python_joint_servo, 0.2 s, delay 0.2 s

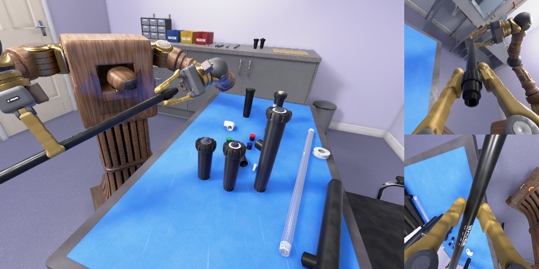R joints 85 47 117 94 86 88 126, 555 -225 179, 31 29 -91, -93 -9 -35, 20. L joints 65 42 128 102 -64 -46 -155, 510 39 233, 17 -96 -22, -40 -27 88, 22. Torso joints 244. Camera 999 -163 418, -71 49 -50, 54 84 4
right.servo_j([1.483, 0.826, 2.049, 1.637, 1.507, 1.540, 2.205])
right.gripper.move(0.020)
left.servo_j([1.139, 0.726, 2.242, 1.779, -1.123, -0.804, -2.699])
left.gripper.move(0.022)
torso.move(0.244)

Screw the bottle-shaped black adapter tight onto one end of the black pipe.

right.servo_j([1.485, 0.826, 2.049, 1.638, 1.508, 1.540, 2.206])
right.gripper.move(0.000)
left.servo_j([1.130, 0.731, 2.260, 1.785, -1.130, -0.819, -2.808])
left.gripper.move(0.000)
